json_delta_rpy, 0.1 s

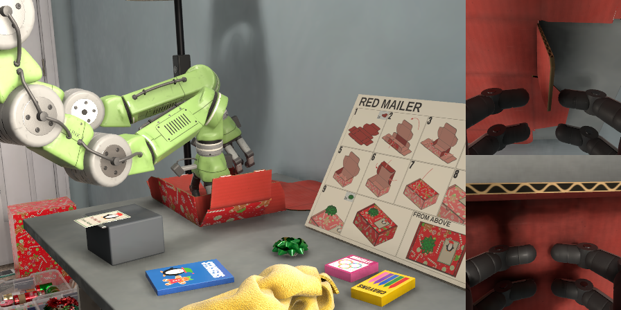R 561 6 763, 7 17 -98, 6 98 17, 12, tips 18 -13 129, 18 15 130, -18 15 130, -18 -15 130. L 725 150 815, 37 -2 -93, 7 100 0, 25, tips 19 20 130, 18 -20 130, -18 -20 130, -18 20 130. Base. Camera -95 -1250 1169, 49 85 -19, 86 -50 -5

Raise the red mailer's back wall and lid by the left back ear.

{"right": {"position": {"x": -0.7, "y": 0.0, "z": -2.0}, "grip": 0.11}, "left": {"position": {"x": -0.2, "y": -0.2, "z": -2.6}, "grip": 0.13, "index": {"index_x": 0.0, "index_y": 0.9, "index_z": 0.0}, "middle": {"middle_x": 0.0, "middle_y": 1.1, "middle_z": 0.0}, "ring": {"ring_x": 0.0, "ring_y": -1.1, "ring_z": 0.0}}}
